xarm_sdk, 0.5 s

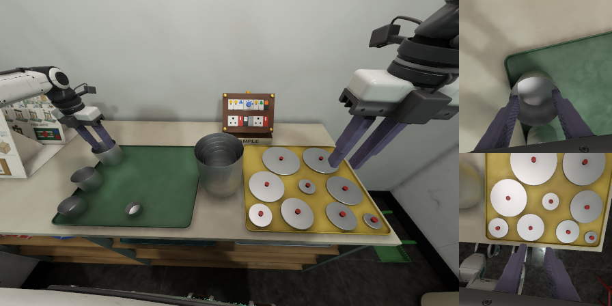R 380 -210 268, 0 0 -100, 0 -100 0, 32. L 543 551 84, 0 0 -100, 0 -100 0, 57. Base. Head 6 46. Camera 150 8 507, 69 7 -72, 10 -100 0
right.set_servo_cartesian([380.1, -209.9, 268.3, -179.8, -0.1, 0.0])
right.set_gripper_position(213)
left.set_servo_cartesian([542.8, 550.9, 84.5, 179.9, 0.1, 0.0])
left.set_gripper_position(379)
base.move(0.0, 0.0, 0.0)
head.move(5.6, 46.0)

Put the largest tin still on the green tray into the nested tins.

right.set_servo_cartesian([380.3, -209.8, 268.2, -179.8, -0.1, 0.0])
left.set_servo_cartesian([542.8, 550.0, 125.4, 179.8, 0.0, 0.0])
left.set_gripper_position(391)
head.move(5.7, 46.0)
